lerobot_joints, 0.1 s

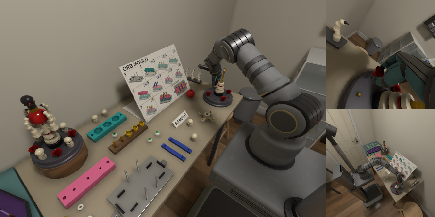R joints 16 58 -32 79 -13 33 79, 442 -401 861, 0 0 -100, -15 -99 0, 7, tips 13 25 104, 13 52 105, 5 37 53. Torso joints 579. Base. Camera 112 489 1400, 50 -59 -64, -76 -65 0
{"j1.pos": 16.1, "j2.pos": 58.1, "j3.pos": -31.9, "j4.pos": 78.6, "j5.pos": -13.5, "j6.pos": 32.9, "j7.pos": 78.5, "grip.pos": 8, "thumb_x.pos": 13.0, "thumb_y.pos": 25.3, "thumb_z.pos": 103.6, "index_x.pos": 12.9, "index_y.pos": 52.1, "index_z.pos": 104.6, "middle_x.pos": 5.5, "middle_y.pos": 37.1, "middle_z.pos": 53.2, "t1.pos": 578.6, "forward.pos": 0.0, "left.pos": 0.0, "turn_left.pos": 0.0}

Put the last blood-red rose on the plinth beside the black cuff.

{"j1.pos": 15.8, "j2.pos": 58.4, "j3.pos": -32.2, "j4.pos": 78.5, "j5.pos": -13.8, "j6.pos": 33.6, "j7.pos": 78.5, "grip.pos": 0, "thumb_x.pos": 13.7, "thumb_y.pos": 34.2, "thumb_z.pos": 101.2, "index_x.pos": 14.2, "index_y.pos": 43.8, "index_z.pos": 102.3, "middle_x.pos": 5.4, "middle_y.pos": 37.1, "middle_z.pos": 53.9, "t1.pos": 578.6, "forward.pos": 0.0, "left.pos": 0.0, "turn_left.pos": 0.0}
